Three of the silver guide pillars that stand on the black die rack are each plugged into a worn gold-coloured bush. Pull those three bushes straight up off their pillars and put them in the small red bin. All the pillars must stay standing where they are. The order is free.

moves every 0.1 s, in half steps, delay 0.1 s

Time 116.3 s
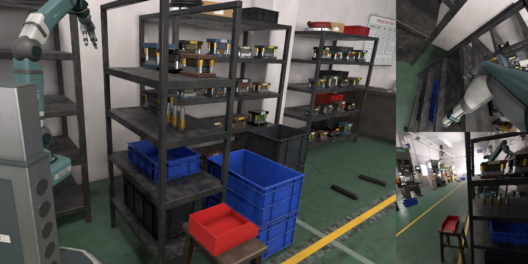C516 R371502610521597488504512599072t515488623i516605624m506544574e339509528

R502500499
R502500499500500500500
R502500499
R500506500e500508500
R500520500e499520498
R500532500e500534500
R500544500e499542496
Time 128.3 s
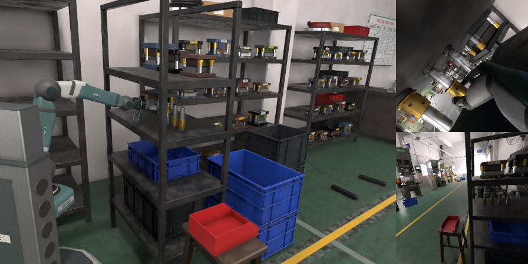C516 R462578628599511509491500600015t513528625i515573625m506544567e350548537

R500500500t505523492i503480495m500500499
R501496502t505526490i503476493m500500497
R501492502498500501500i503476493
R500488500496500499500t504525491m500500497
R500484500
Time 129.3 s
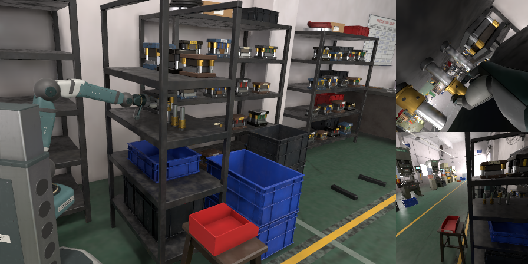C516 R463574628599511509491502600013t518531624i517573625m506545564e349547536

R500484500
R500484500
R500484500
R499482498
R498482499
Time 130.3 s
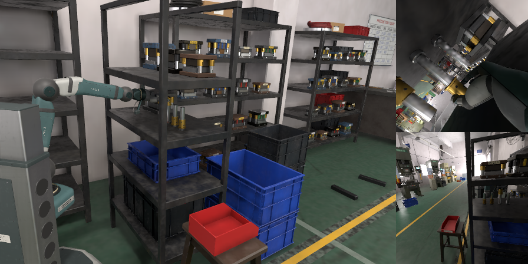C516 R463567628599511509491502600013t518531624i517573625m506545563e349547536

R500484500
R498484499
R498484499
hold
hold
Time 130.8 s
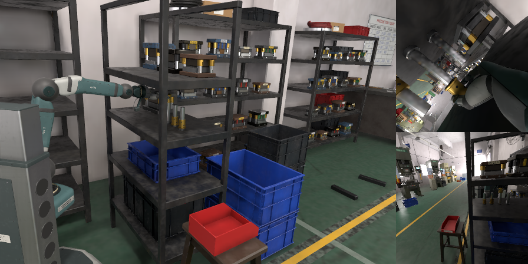C516 R462563628599510509491502600013t517531624i516573625m506545563e348547535

hold
R500500500
hold
R498500501
R485498498500498500500
R467498494500496500500
R444504486499494502500
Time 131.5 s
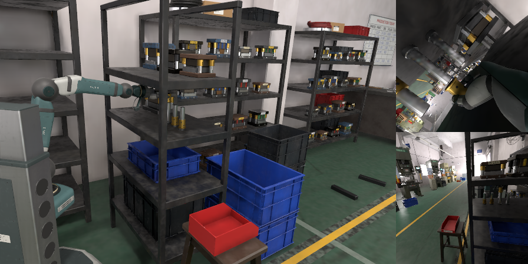C516 R462563628599511509491502600013t516531624i516573625m506545563e348547535

R433516473497496505500
R436534440493502519500
R448548408490510532500
R470552382488520547500
R488550371490530556500
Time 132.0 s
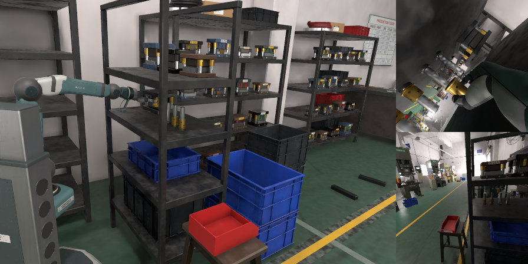C516 R447570616597522508490505599013t516531624i516573625m506545563e335546523

R499546364494538562500
R501544359497544559500
R501544357500550554500
R502546354505552548500
R502550354509556541500
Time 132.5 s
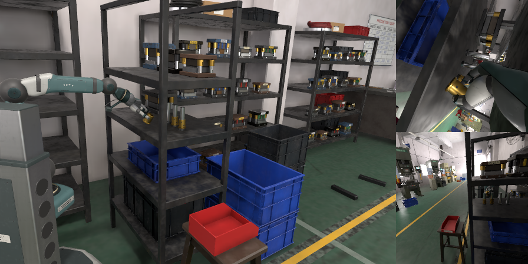C516 R444584582573564479519511598013t516531624i516573625m506545563e326547519

R504552354511558534500
R513556354514560527500
R523560353516562521500
R538566357520564511500
R552570364520562505500
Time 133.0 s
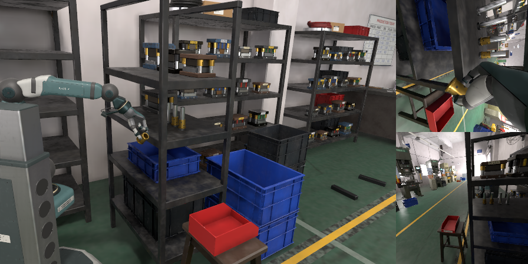C516 R444599547536584460561512579013t516531624i516573625m506545563e324547523

R573574379521556501500
R592576395520550497500
R609576413519542493500
R621576432518534491500
R630576453516528490500
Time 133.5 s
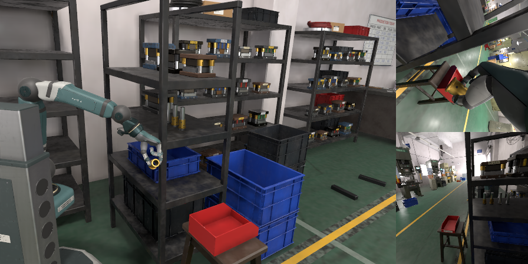C516 R462618520517592464590501544013t516531624i516573625m506545563e343546526

R634576468516522490500
R635574480516518490500
R634574491515516488500
R635574501515514488500
R635576507516514490500
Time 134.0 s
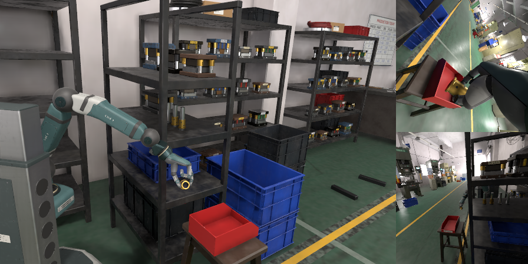C516 R495637513518595474596489525013t516531624i516573625m506545563e377556523

R634578514518512489500
R631580517518512489500
R623586519518512489500
R614592517518514491500
R593592514519514495500
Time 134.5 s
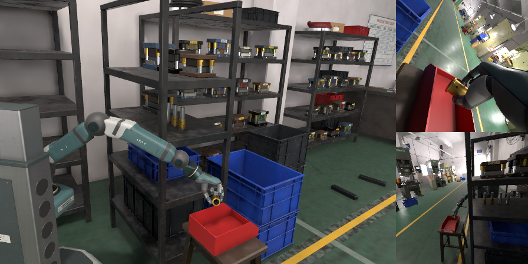C516 R528656517522596486597480512013t515531624i516573625m506545563e406580522

R569588510518514497500
R546576508515512496500
R532564504512510497500
R521548503508506498500
R515536500506504500500
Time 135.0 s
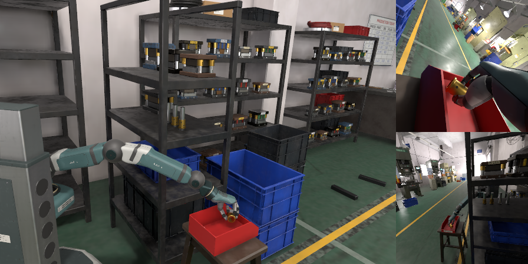C516 R545677520523597497597477498013t515531624i516573625m506545563e420607523

R506518500t503523491i502475492
R502506499
hold
hold
R500500500500500500500t502518494i503481495
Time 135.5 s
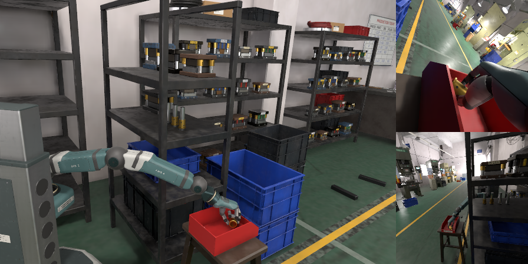C516 R546682520522597499597477495013t516530624i514572625m506545563e422613522

Rt501506499i501494499
Rt500499500i500501500
Rt500497500i500503500
Rt500496500i500505500
Rt499481500i500514500m500499505
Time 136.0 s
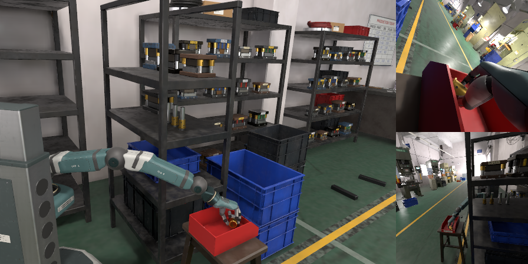C516 R547682520522597499597477495016t516528624i514574625m506545563e422613522

Ri501513500m500498507
Rt500487500i501508500m500498508
Rt500495500i501498500m500500506
Rm500501505
hold
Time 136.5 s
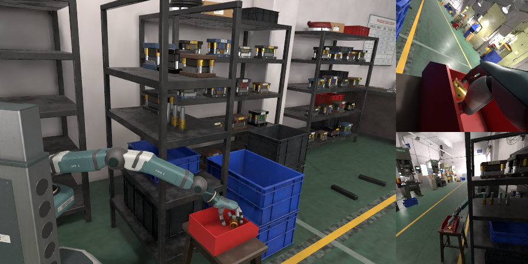C516 R547682520523597499597477495039t515511624i515587625m506543571e422613522

hold
hold
R494484500498498499500t500499500i500501500
R487466499494494500500
R477442500489490499500
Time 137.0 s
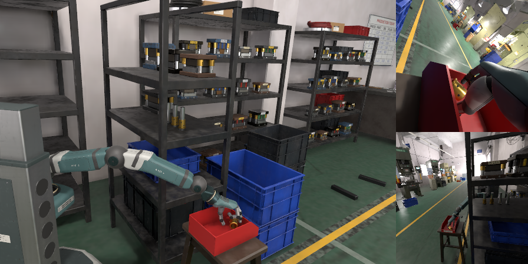C516 R546680520523597498597477496039t515510625i515584625m506544574e421611522

R467428499484486500500
R445410496480484501500
R425400491478482504500
R404402489479482506500
R393410487477484508500
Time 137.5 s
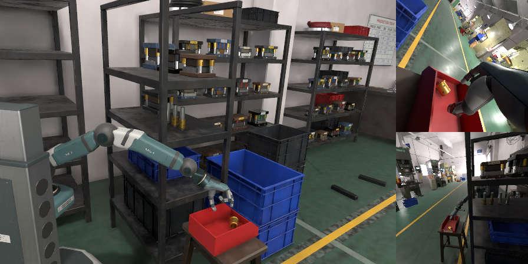C516 R533659518524596485597478513040t515509625i515584625m506544574e412588523

R385418487480484510500
R382422486480484511500
R379426489480484511500
R380428491482484511500
R376428494483484513500
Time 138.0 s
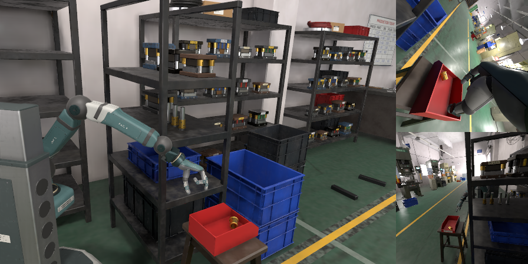C516 R503639515521594471595488530040t515509625i515584625m506544574e387561523

R377428498483484513500
R377428504483482513500
R378428510483480513500
R381426520482476511500
R382426532482474511500
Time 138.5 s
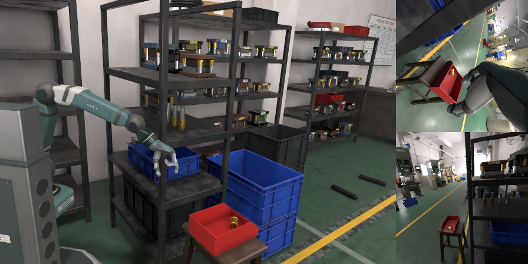C516 R472621516518590460589502546040t515509625i515584625m506544574e356548525

R392426552484468509500
R403424570484462509500
R421426590483456505500
R437430606484450500500
R456438622486448495500
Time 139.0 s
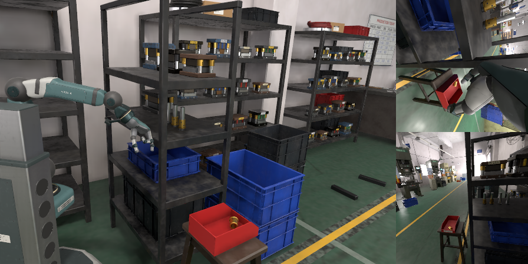C516 R447602532529584454569515571040t515509625i515584625m506544574e328547526

R473444631489448490500
R487450638491448484500
R495458642494450479500
R503468644497452472500
R508474645500454469500
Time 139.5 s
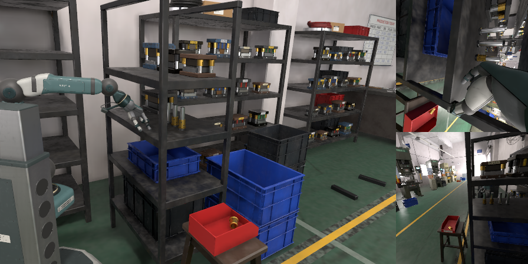C516 R444589564558574465535516592040t515509625i515584625m506544574e324548521

R512480644503458464500
R517484642506462461500
R526490636507466457500
R533496624508472454500
R541502599510480454500
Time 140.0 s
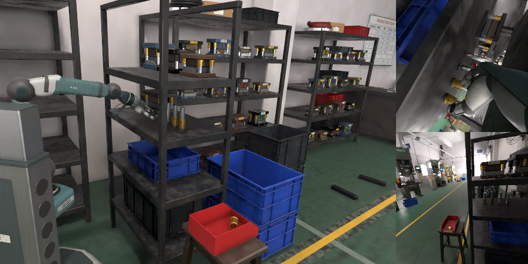C516 R450584598586549490506508599040t515509625i515584625m506544574e332547522

R547506574511486456500
R540508547510492466500
R529508530506496478500
R514502515503498487500
hold
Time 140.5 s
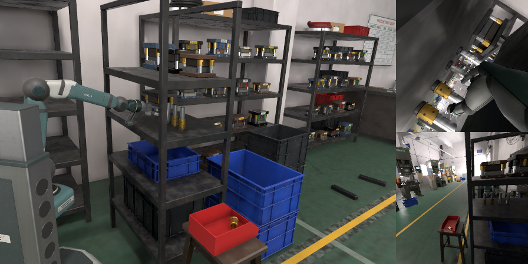C516 R460584612597523500499500600040t515509625i515584625m506544574e342546530

R501500502
hold
R502502499
R509504502501502502500
R519510501
R530514502501504502500
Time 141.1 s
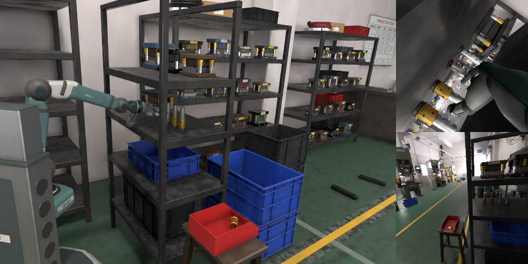C516 R461585612598522500500500600040t515509625i515584625m506544574e344546531

R536516503501504502500
R538518502501504502500
R537516500501504502500
R531512500
R525508500500502500500
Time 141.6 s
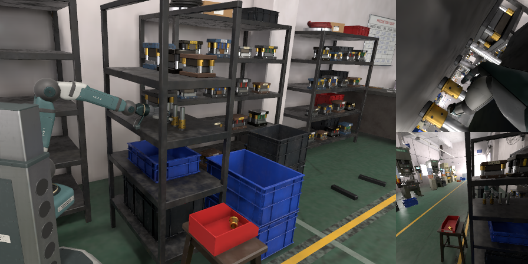C516 R470589613597524497503500600040t515509625i515584625m506544574e351547535

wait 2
R500498500
R500500500500500500500
Rt500504500i500495500
hold
Rt500504500i500495500
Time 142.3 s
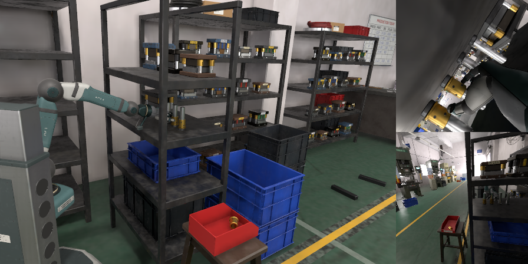C516 R473590613597524496504500600039t515510625i515584625m506544574e353548537

Rt500504500i500495500
Ri500495500
Rt500503500i500499500
Rt500504500i500501500
Rt500504500
Rt500504500
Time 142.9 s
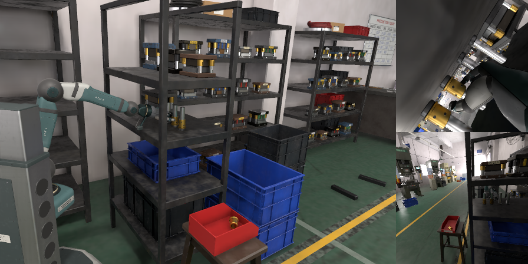C516 R473590613597524496504500600029t515517625i515579625m506544574e353548537

Rt500504500
Rt500504500
Rt500504500
Rt500504500
Rt500504500
Rt500504500
Rt500504500
Rt500504500
Rt500504500
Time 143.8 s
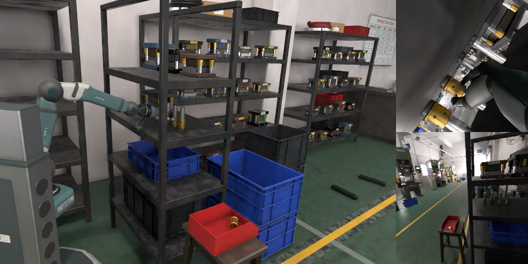C516 R473590613597524496504500600019t515527625i515579625m506544574e353548537

Rt500504500
Rt500504500
Rt500504500
Rt500505498i500493499
Rt501515495i501483498m500500497
Rt502523490i503474494
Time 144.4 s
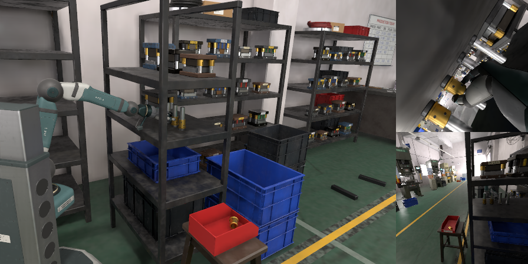C516 R473590613597524496504500600014t516532624i515578625m506544574e353548537

Rm500500497
Rt502524491i503474494m500500497
R500498500t502523491m500500497
R500494500m500500497
R502488499498500501500m500500497
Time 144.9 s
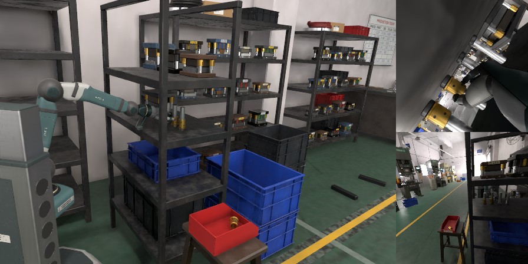C516 R473590613597524496504500600012t516533624i515576625m506544569e353548537

R502484499496500499500
R500482500m500500497
R498482501
R498480501m500500497
R498480499
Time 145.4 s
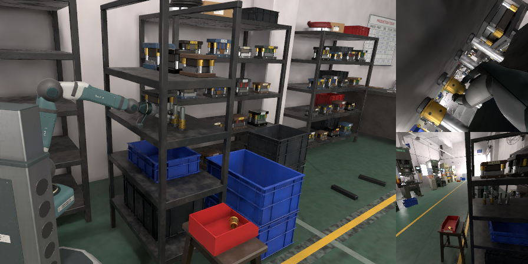C516 R473587613597524496504502600012t517533624i516576625m506544565e352548536

R498482499
R500484500t499523491m500501499
R500484500500500500500
R500484500
R498482501
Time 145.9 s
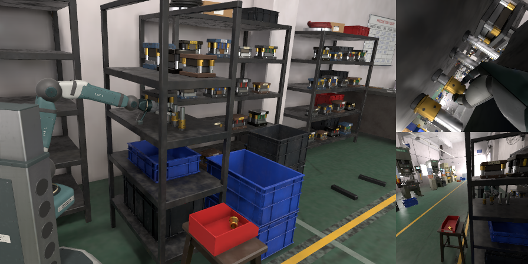C516 R473583613597524496504502600012t517533624i516576625m506545563e352548536

R498484501
R498484499
R499484498
R500484500
R500484500
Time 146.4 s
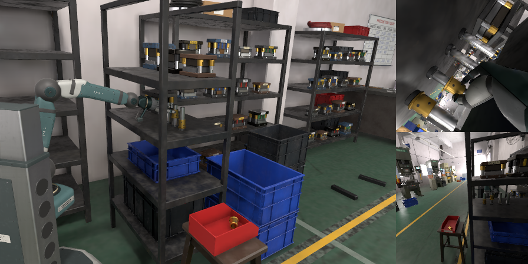C516 R473579613597524496504502600012t517533624i516576625m506545563e351548535

R498484501
R499484498
R500484500
R500488500
hold
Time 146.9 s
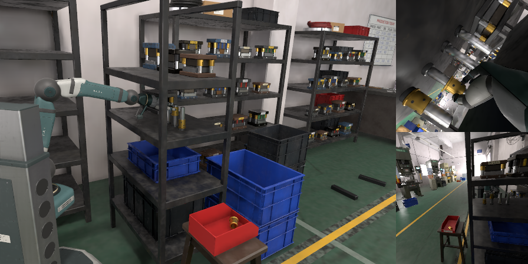C516 R473576613597524496504502600012t517533624i516576625m506545563e351548535

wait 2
Rt498516495i502481496
Rt497511497i501486497
R498502499501500496500t497508498i501489498
R498506499502500491500t497506499i500492499
R499510498503498487500t498505499i500494499
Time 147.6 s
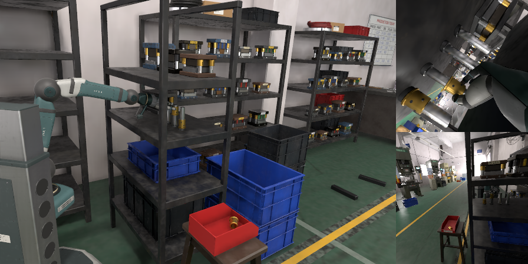C516 R473576613597523496504502600013t516531624i516575625m506545563e351547535

R500514500502498485500t499505499i500496500m500500501
R500514500501498487500t500504499i500497500m500500502
R500512500499500490500i501498500m500500503
R502510499500500494500t502503499m500499503
Rm500499503
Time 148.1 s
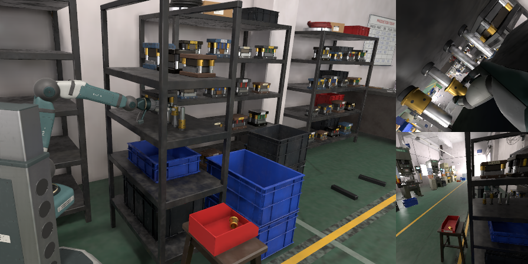C516 R473578612599512497503500600015t513530625i515576626m506545564e350547535

hold
Rt503504499i500499499m500500502
Rt503507499i500497500m500500502
Rt504515496i501489498m500500501
Rt504523492i502480496m500500499
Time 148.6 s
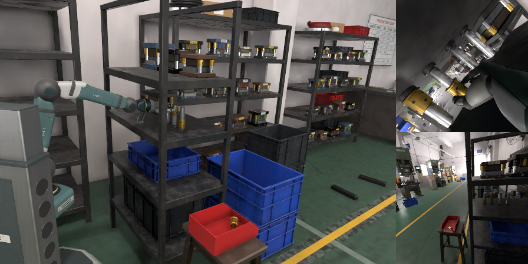C516 R473578612599510497503500600014t514530624i515576625m506544568e351547535

R501496502498500501500t505526490i503476494m500500497
R501492502496500501500t505526490
R501486502i502476494m500500497
R500484500498500501500m500501497
R500480500t502524491
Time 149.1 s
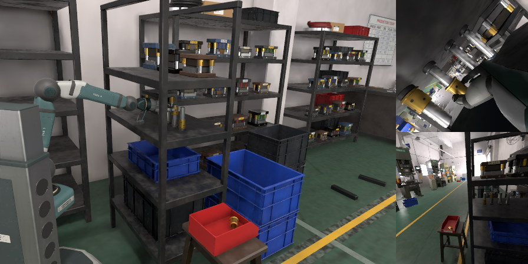C516 R473577613599511497503502600012t517533624i516575625m506544565e351548535

R499480498
R499480498
R498482499
R498484501
R498484501t499524491i503475493m500500499
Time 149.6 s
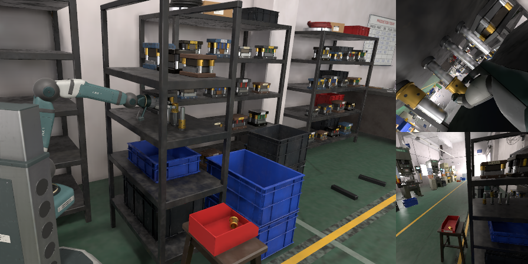C516 R473573613599511497503502600012t519533624i515575625m506545563e350547535

R500484500
R499482498
R499484498
R498484501
R498484501t498523491
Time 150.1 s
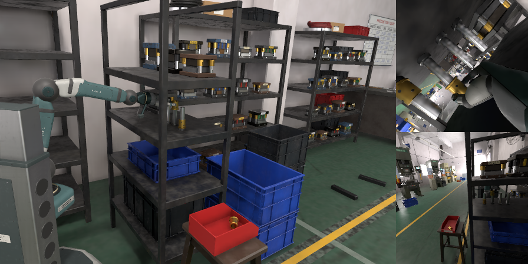C516 R473570613599511497503502600012t518533624i515575625m506545562e349547534

R500484500
R499484498
R500484500
R498482501
R498484501
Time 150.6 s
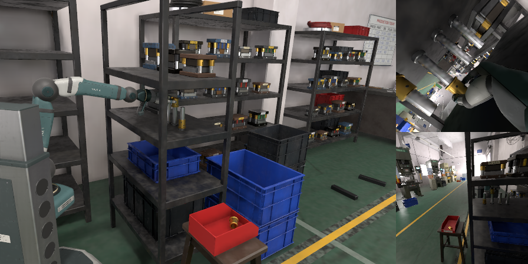C516 R473566613599511497503502600012t517533624i515575625m506545562e349547534

R498484499
R499484498
hold
R500494500
hold
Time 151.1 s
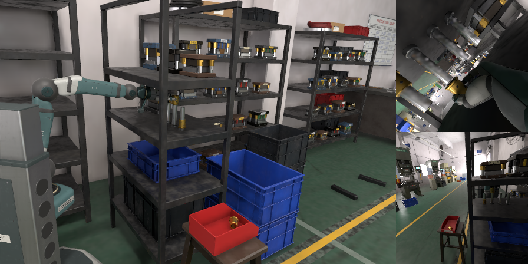C516 R473563613599511497503502600012t516533624i515575625m506545562e349547534

hold
hold
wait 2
R484500500500498500500
R465500499500496500500
R440506491501494502500
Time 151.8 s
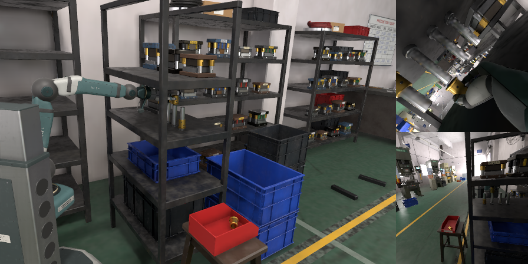C516 R472564613599511498502502600012t515533624i515575625m506545562e348547534

R426518480500496508500
R424536450500502523500
R431548421501510541500
R448554398502520555500
R464552390504530563500
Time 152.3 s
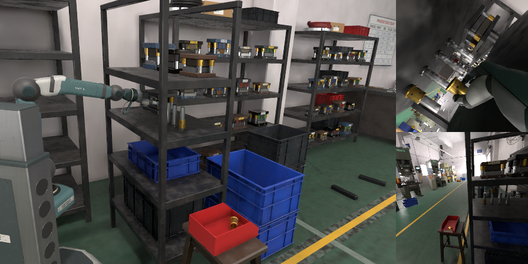C516 R455571603597525498502502600012t515533624i515575625m506545562e334546523

R475550383504538563500
R478548380506542561500
R481548375511548557500
R485552374514554552500
R489554368516558545500
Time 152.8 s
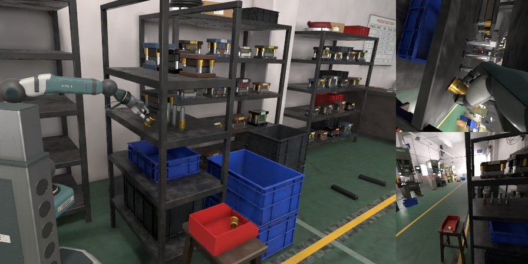C516 R446585574567570474532504595012t515533624i515575625m506545562e325547520

R495558367518562537500
R508562367522566529500
R521566370523566523500
R542574373525566514500
R562578378525566508500
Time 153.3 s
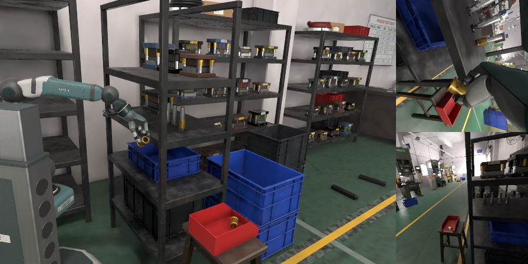C516 R444602543525590465575505566012t514533624i515575625m506545562e325547524

R584582390526560503500
R603582406525552500500
R616582423521544494500
R622582438519536493500
R626582454517530493500
